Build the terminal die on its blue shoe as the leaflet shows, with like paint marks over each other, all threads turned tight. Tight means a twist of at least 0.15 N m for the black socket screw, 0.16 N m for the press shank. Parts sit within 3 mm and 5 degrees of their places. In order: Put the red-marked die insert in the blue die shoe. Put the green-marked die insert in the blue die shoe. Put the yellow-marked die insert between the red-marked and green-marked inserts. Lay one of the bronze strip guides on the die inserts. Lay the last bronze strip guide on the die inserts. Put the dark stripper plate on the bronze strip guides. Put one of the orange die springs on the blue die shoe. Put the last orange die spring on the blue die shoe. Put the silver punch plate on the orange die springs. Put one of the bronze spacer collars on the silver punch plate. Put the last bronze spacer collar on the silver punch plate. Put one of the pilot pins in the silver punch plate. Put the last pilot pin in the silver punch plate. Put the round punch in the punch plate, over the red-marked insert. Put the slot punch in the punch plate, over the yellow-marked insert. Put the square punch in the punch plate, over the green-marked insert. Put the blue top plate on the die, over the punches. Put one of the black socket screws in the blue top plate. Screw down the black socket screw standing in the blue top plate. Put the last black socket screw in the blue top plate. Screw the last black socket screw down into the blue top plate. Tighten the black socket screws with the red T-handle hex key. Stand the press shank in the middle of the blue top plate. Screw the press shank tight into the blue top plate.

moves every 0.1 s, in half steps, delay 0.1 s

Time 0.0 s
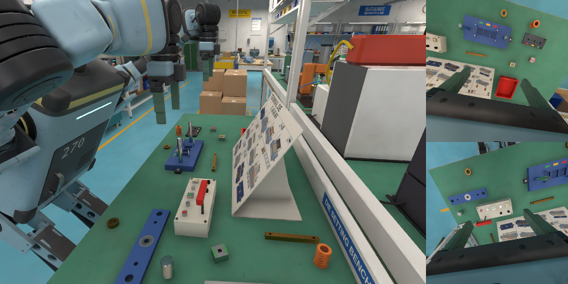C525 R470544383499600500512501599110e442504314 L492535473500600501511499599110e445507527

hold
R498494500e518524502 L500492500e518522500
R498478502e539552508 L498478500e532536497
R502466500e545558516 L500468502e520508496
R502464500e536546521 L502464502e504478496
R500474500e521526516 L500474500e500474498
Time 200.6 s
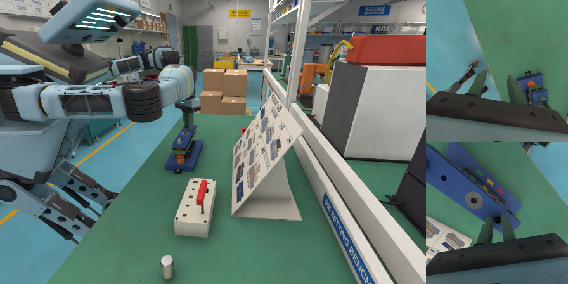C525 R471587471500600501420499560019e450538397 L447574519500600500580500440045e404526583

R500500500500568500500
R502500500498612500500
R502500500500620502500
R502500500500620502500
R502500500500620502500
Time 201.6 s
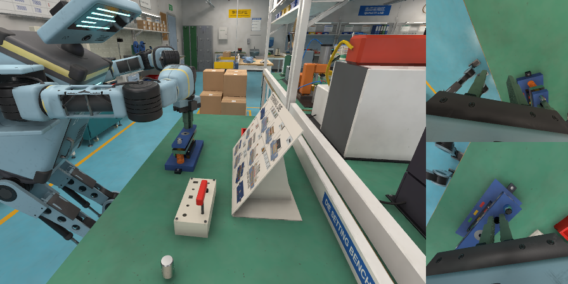C525 R471587471500600500577500564012e450538397 L447574519500600500580500440045e404526583

R502500498500620502500
R502500498500620502500
R502500498500620502500
R502500498500618502500
R502500498498620502500
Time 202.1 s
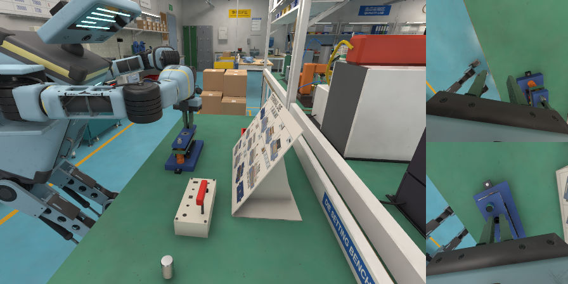C525 R471587471500600501587501450012e450539397 L447574519500600500580500440045e404526583

R502500498498620502500
R500500498500618500500
R500500498500618500500e500494496
R500500498500620502500
R500500498500620502500
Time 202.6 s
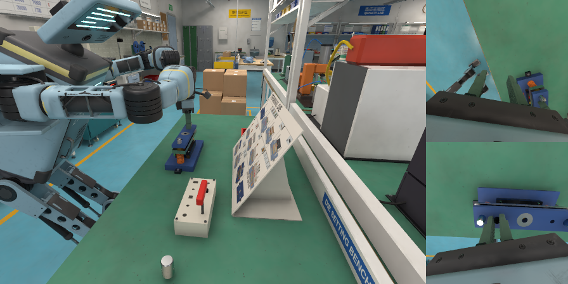C525 R471587471500600500505500400012e450539397 L447574519500600500580500440045e404526583

R500500498500618502500
R500500498500618502500
R500500500500618502500
R500500500500618502500
R500500500500602502510
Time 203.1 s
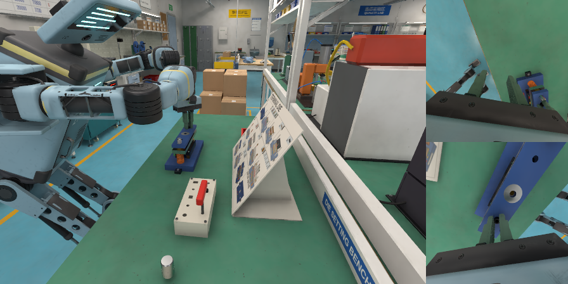C525 R471587471500600500408500461012e450539397 L447574519500600500580500440045e404526583

R502500500500520500507
R500500500500432500500
R500500500500390500500
R500500500500380498500
R500500500500380498500
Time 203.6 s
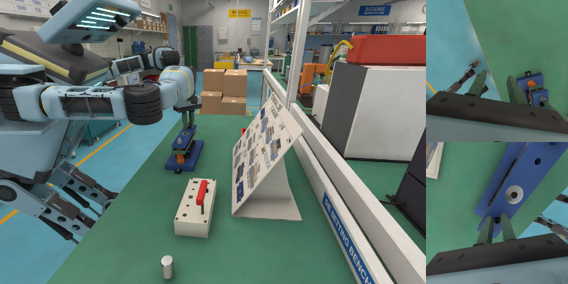C525 R471587471500600500437500422019e450540397 L447574519500600500580500440045e404526583

R500500500500382498500
R500500500500382498500
R500500500500382498500
R500500500500380498500
R500500500500380498500
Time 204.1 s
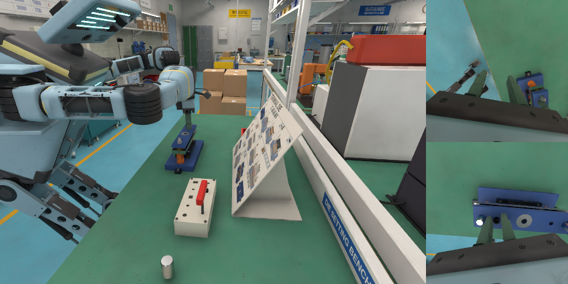C525 R471587471500600500530500405019e450539397 L447574519500600500580500440045e404526583

R500500500500382498500
R500500500500382500500
R500500500498380500500
R500500500500382498500e500490498
R500500500500380498500
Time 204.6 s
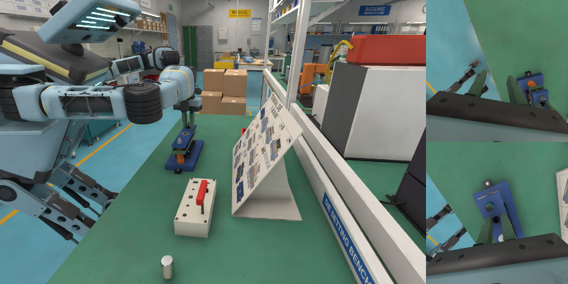C525 R471587471500600500600500496019e450538397 L447574519500600500580500440045e404526583

R500500500500382498500
R500502500500382498500
R500500500500382500500
R500500500500382500500
R500500500500382498500
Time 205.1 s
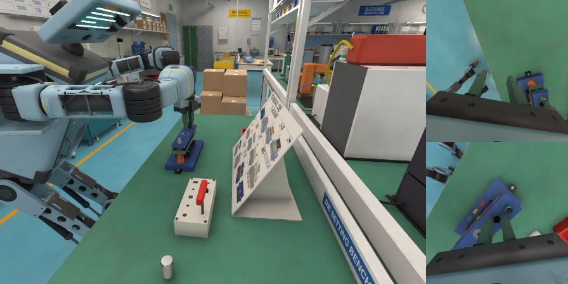C525 R471587471499600500558500582019e450538397 L447574519500600500580500440045e404526583

R500500500500382498500
R500500500500388498500
R500500500500430500500
R500500500
hold
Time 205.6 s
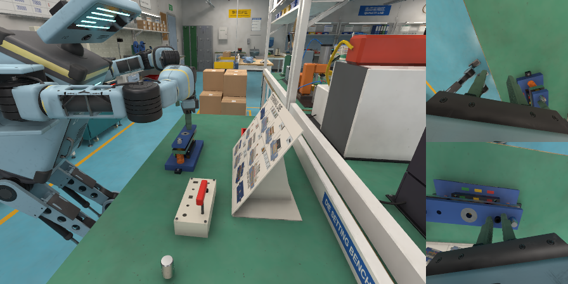C525 R471587471499600501475499597019e450538397 L447574519500600500580500440045e404526583

hold
R500500500500452498500
R500500500500402498500
R500500500500382498500
R500500500500398498488
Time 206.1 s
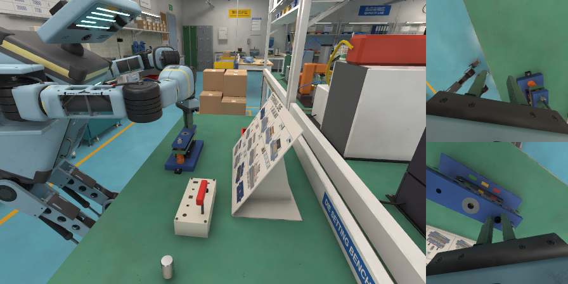C525 R471587471500600501434499575019e450538397 L447574519500600500580500440045e404526583

R500500500500480500500
R500500500500568502500
R502500500500612502500
R502500500500620502500
R502500500500618502500e500494498
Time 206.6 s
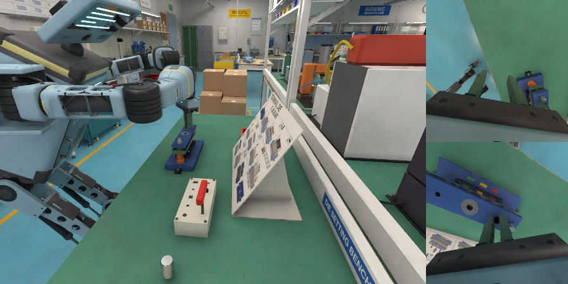C525 R471587471500600501466499594012e450539397 L447574519500600500580500440045e404526583

R502500498500620502500
R502500498500620500500
R502500498500620500500
R502500498500620502500
R502500498500620502500
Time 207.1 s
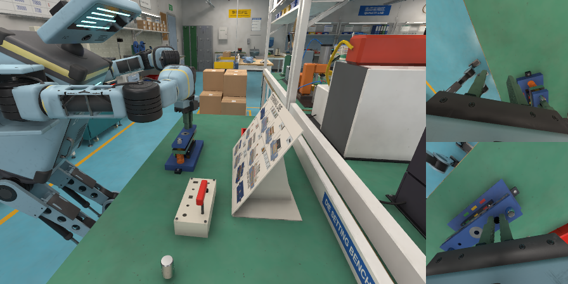C525 R471587471500600500561500579012e450538397 L447574519500600500580500440045e404526583

R502500498500620502500
R502500498500618502500
R502500498500618502500
R502500498498618500500
R502502498498618500500e500494500
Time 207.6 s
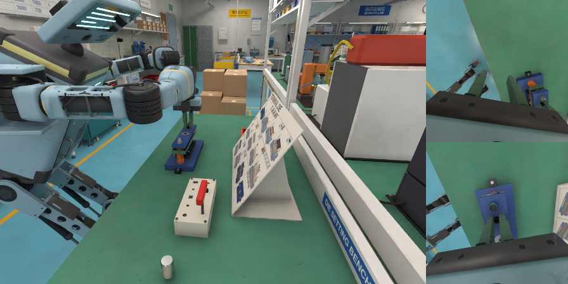C525 R471587471500600501598501481012e450539397 L447574519500600500580500440045e404526583

R502502498500618502500
R502502498500618502500
R502502498500620502500
R502502498500620502500
R502502498500620502500
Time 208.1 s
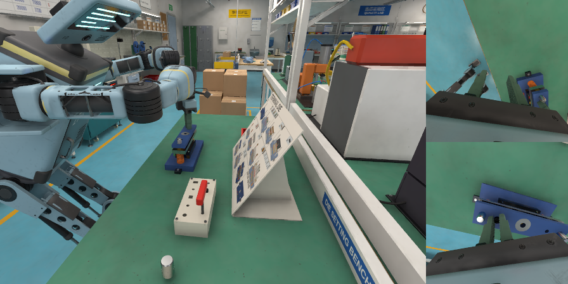C525 R471587471499600500515501401012e450539397 L447574519500600500580500440045e404526583

R502502498500618500500
R502502498500618500500
R502502498500620502500
R502502498500620502500
R502502498500618502500
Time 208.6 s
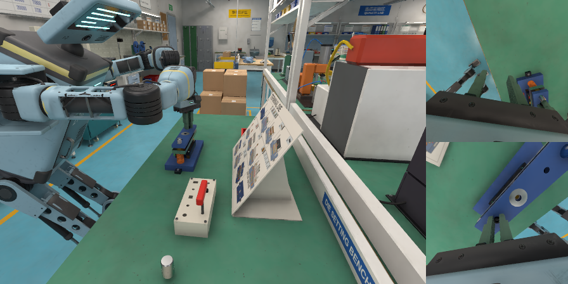C525 R471587471500600500425500434012e450540397 L447574519500600500580500440045e404526583

R502502500500602502510e500498498
R502502500500520500507
R500502500500432498500
R500502498498388498500
R500502498498380498500
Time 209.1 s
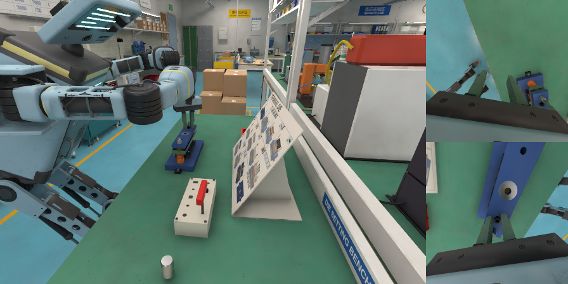C525 R471587471500600500421500439019e450539397 L447574519500600500580500440045e404526583

R500502500500380498500
R500502500500380500500
R502502500500380500500
R502502500500380498500
R502502500502380498500
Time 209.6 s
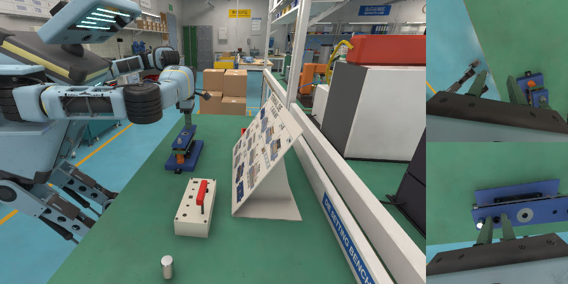C525 R471587471499600500520500402019e450539397 L447574519500600500580500440045e404526583

R500502500500382498500
R500502500500382498500
R500502502500380498500
R502502502500380500500
R500502500500382500500
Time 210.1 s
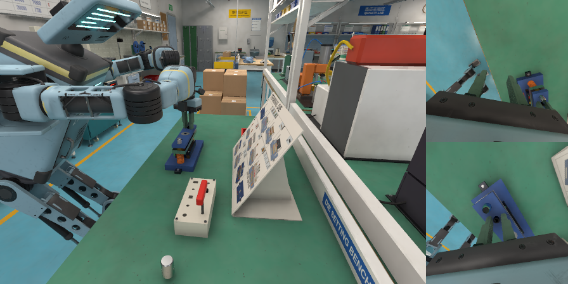C525 R471587471500600500593500464019e450539397 L447574519500600500580500440045e404526583

R500502498500382498500
R500502500500380498500
R502502500500382500500e500492498
R502502498500382500500
R502502498500380498500
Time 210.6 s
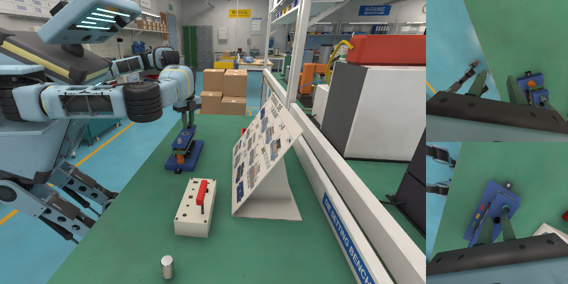C525 R471587471499600500567500574019e450538397 L447574519500600500580500440045e404527583

R502502500500380498500
R502502500500382498500
R502502500500382498500
R500502500500382498500
R500502500500380498500
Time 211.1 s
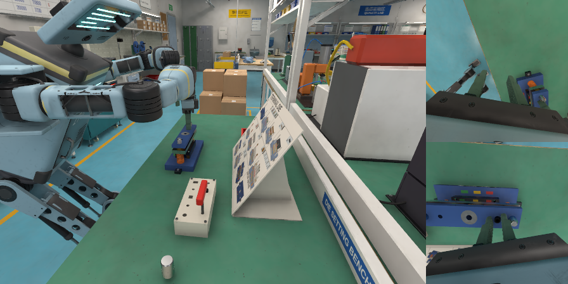C525 R471587471500600500462500593019e450538397 L447574519500600500580500440045e404526583

R502502500500382500500
R502502502500396500481
R500502502500478500500
R500502502500564500500
R502502500500606500500
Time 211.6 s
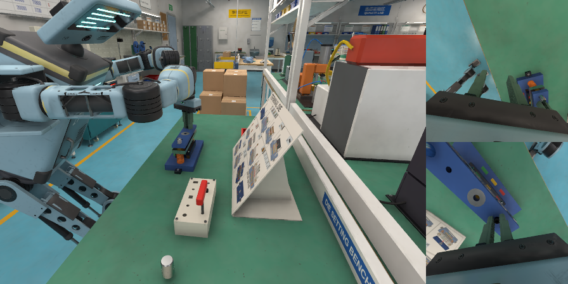C525 R471587471499600500422499562013e450538397 L447574519500600500580500440045e404527583

R502502500500614500500
R502502500500616500500e500496498
R504502500502616502500
R504502500502616502500
R504502498502616500500
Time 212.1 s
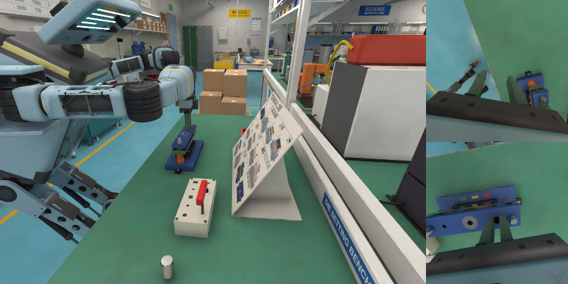C525 R471587471499600500514500599012e451538397 L447574519500600500580500440045e404527583

R502502498500616500500
R502502498500616502500
R502502498500616502500
R502502498500616500500
R502502498500616500500
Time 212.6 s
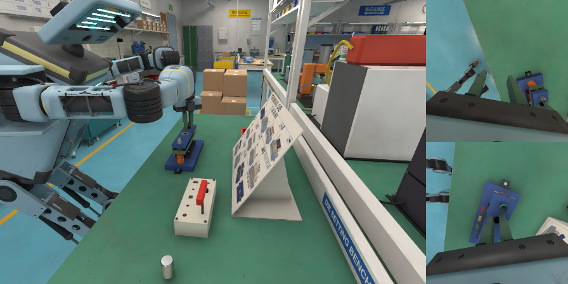C525 R471587471500600500597500525012e451539397 L447574519500600500580500440045e404527583

R502502498500614502500
R502502498500616502500e500496498
R502502498500608500500
R502502498500570500500
hold
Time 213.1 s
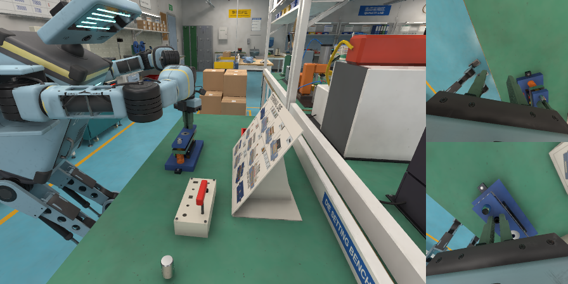C525 R471587471500600500579500439012e450538397 L447574519500600500580500440045e404527583

R500502498500506500500
hold
hold
R502502498500548502500
R502502498500594502500
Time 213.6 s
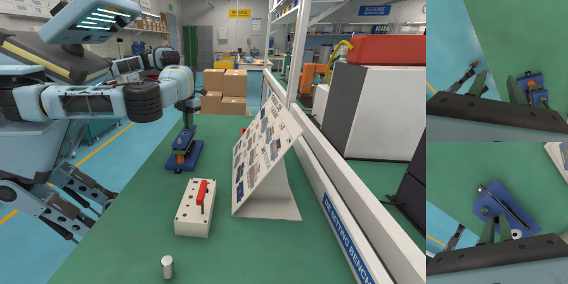C525 R471587471500600500569500428012e451538397 L447574519500600500580500440045e404527583

R500502498500614502500
R500502498500614502500
R500502498500614502500
R500502498500614502500
R500502498500608502500
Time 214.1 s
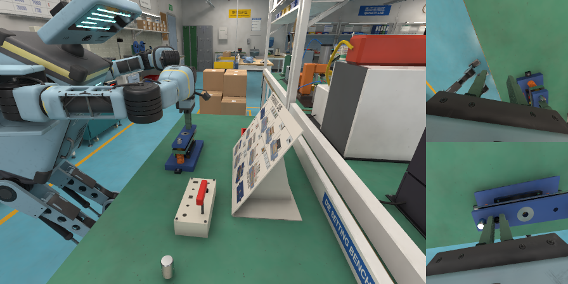C525 R471587471500600500482500402012e451539397 L447574519500600500580500440045e404527583

R500502498500600500500
R500502500500590500500
R500502500502584502500
R500502500502578502500
R500502500500572502500
